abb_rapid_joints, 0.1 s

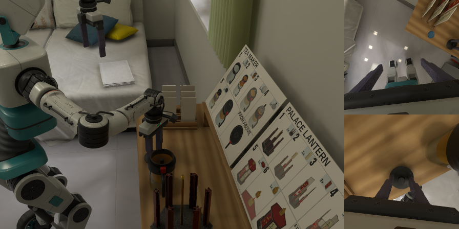R joints 48 89 -56 109 86 -82 -85, 360 -463 32, 0 0 -100, -96 -28 0, 50. L joints 133 2 -95 77 -47 97 -105, 370 -48 341, 0 0 -100, 0 -100 0, 128. Torso joints 336. Base. Camera -274 -1300 926, 54 63 -56, 76 -65 0
T_ROB_R: MoveAbsJ [47.5,88.6,-56.1,109.5,86.3,-82.4,-85.3], vmax, fine, tool0;
T_ROB_R: g_MoveTo 49.9;
T_ROB_L: MoveAbsJ [133.1,2.4,-95.4,76.8,-47.3,96.7,-105.2], vmax, fine, tool0;
T_ROB_L: g_MoveTo 128.0;
Set_torso [335.5];
Set_base [0.0,0.0,0.0];

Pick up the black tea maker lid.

T_ROB_R: MoveAbsJ [47.4,88.5,-56.1,109.4,86.2,-82.2,-85.3], vmax, fine, tool0;
T_ROB_R: g_MoveTo 9.9;
Set_base [-0.2,0.0,0.0];
